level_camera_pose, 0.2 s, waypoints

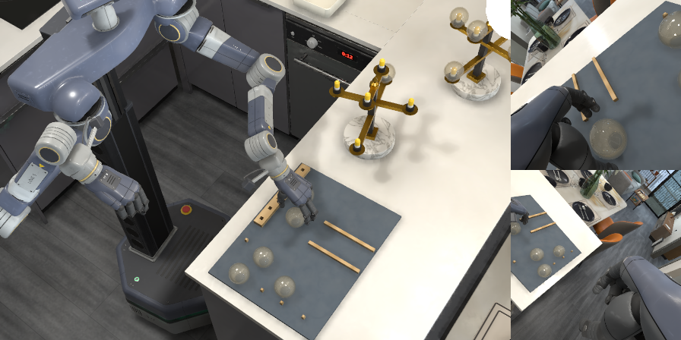R -373 1204 799, 0 100 0, 94 0 -35, 24, tips 15 20 125, 15 74 126, 6 44 75, -10 40 66, -21 40 59. L -4 1547 989, 0 100 0, -81 0 59, 76, tips 15 -1 124, 24 -92 126, 7 -92 126, -10 -40 66, -21 -39 60. Base. Camera 1614, -6 80 59, 100 8 0
R407801450500600500594500465024t500500500i500500500m500500500r500500500l500500500 L499887497500600500419500559076t500500500i500500500m500500500r500500500l500500500 B500500500

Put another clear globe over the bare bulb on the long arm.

Rt501501500i499500500r500499500 L499891497501600500419500559075i500501500m500501500
